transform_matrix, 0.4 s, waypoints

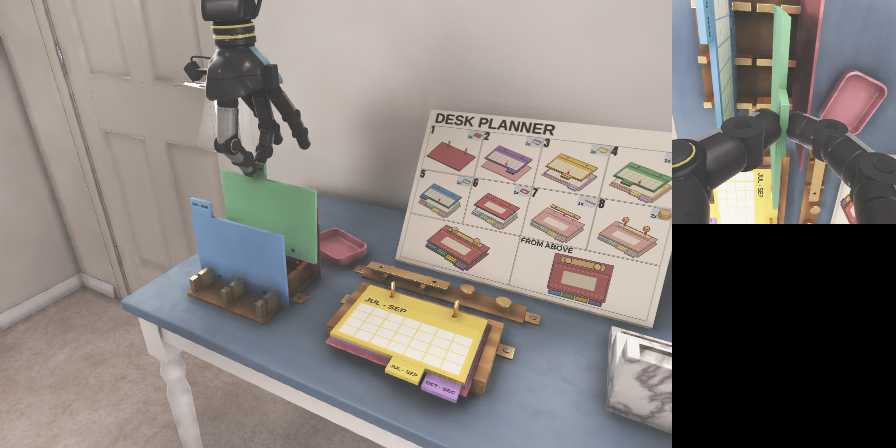R 724 10 225, 6 1 -100, 98 18 6, 0, tips 0 -13 174, 30 107 170, 0 9 177, -30 106 170. Base. Camera 293 -522 450, 68 57 -46, 63 -77 -2
matrix: -0.182 0.981 0.059 0.724 0.983 0.182 0.007 0.010 -0.004 0.060 -0.998 0.225; gripper: 0.000; thumb: 0.000 -0.013 0.174; index: 0.030 0.107 0.170; middle: 0.000 0.009 0.177; ring: -0.030 0.106 0.170
base: 0.000 0.000 0.000

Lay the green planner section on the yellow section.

matrix: -0.172 0.984 0.054 0.743 0.985 0.172 0.011 -0.092 0.002 0.055 -0.998 0.244; gripper: 0.001; thumb: 0.000 0.009 0.163; index: 0.030 0.098 0.176; middle: 0.000 -0.025 0.157; ring: -0.030 0.099 0.175
